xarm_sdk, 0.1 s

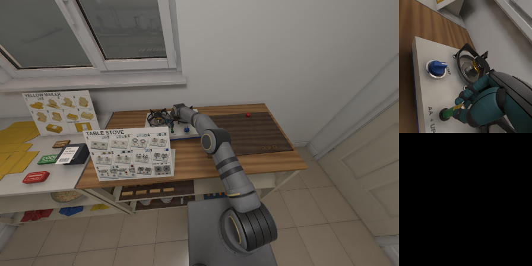R 648 278 117, -2 0 -100, 77 63 -2, 6, tips 12 29 104, 20 45 106, 5 49 105. Base. Head -6 49. Camera 18 152 754, 66 -7 -75, -10 -100 0
arm.set_servo_cartesian([648.2, 278.2, 117.0, -179.0, -1.0, 129.4])
arm.set_gripper_position(61)
arm.move_thumb(12.3, 28.8, 104.2)
arm.move_index(19.9, 45.4, 105.6)
arm.move_middle(5.2, 49.0, 104.8)
base.move(0.0, 0.0, 0.0)
head.move(-5.7, 48.8)

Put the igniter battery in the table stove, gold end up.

arm.set_servo_cartesian([647.4, 279.1, 108.3, -179.0, -1.0, 129.4])
arm.set_gripper_position(0)
arm.move_thumb(12.1, 39.0, 101.2)
arm.move_index(18.9, 41.5, 104.2)
arm.move_middle(4.8, 42.0, 101.5)
base.move(0.0, -0.2, 0.0)
